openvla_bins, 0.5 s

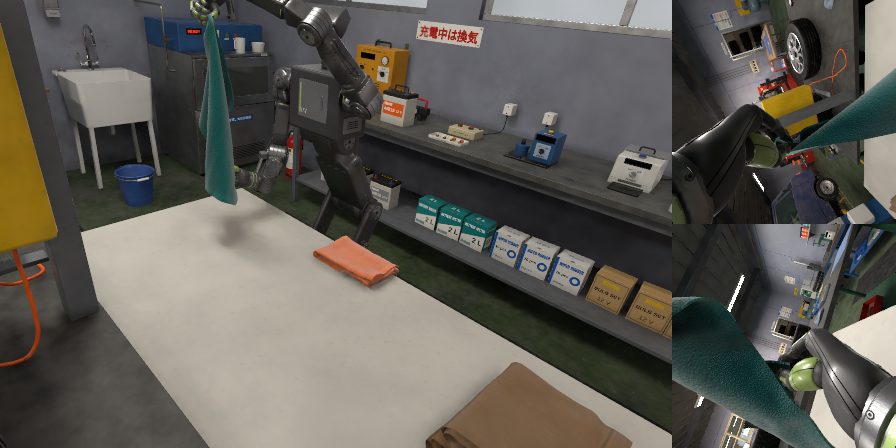R -397 -188 1412, -15 0 -99, -98 -16 15, 0, tips 17 41 125, 22 52 126, 4 47 125, -12 47 122, -28 49 109. L -361 -577 1185, 30 81 -51, 94 -16 30, 0, tips 16 -47 121, 21 -55 125, 4 -55 124, -12 -50 122, -27 -52 109. Base. Camera 1549, 8 -88 -47

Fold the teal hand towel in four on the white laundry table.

98 105 108 139 98 134 0 128 128 128 128 128 128 128 128 128 128 128 128 128 128 128 144 140 117 156 123 148 0 128 128 128 128 128 128 128 128 128 128 128 128 128 128 128 128 128 128
